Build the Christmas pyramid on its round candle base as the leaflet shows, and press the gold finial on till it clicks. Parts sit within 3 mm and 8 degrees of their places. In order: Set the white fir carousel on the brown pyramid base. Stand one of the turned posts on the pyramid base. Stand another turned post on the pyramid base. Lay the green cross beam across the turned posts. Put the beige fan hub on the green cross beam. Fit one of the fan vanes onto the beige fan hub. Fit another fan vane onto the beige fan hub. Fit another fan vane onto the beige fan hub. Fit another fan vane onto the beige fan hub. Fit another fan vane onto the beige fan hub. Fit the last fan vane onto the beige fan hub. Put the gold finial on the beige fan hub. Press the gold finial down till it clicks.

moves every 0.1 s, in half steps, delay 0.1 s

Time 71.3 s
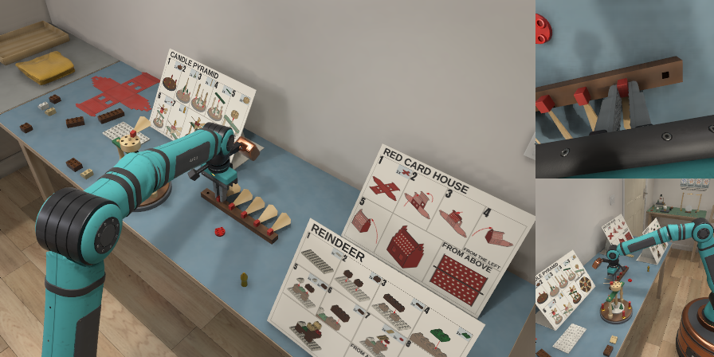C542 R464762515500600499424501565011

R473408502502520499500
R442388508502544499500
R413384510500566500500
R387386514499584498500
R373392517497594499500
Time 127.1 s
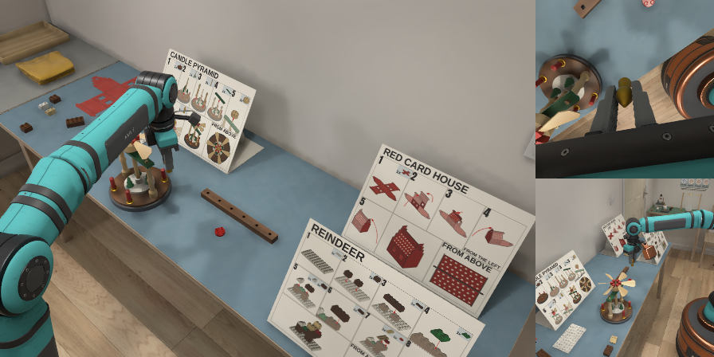C542 R431708496499600499542499409018

R381438617501496502500
R378458620501496502500
R378482620501496502500
R388512610501496502500
R402536596501496502500
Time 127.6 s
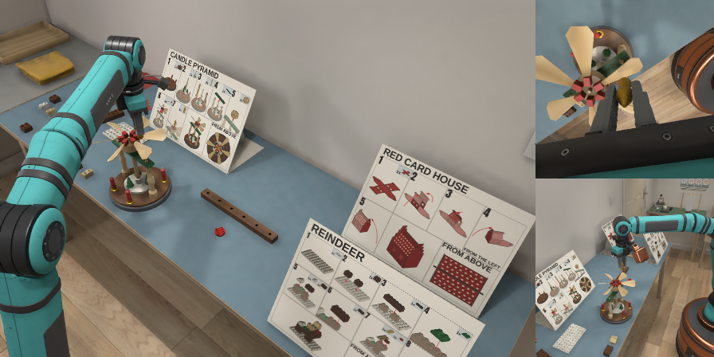C542 R406699521499600498545499411018

R433550567
R461548537
R484534516
hold
hold
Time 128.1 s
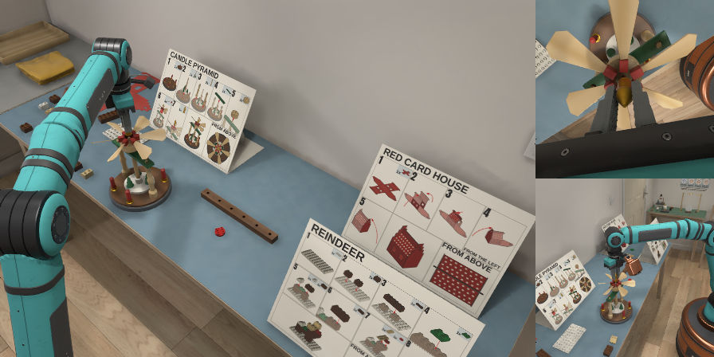C542 R397706530498600499546500411018

hold
hold
hold
R501504497502500499500
R501508497
R501514497503500501500
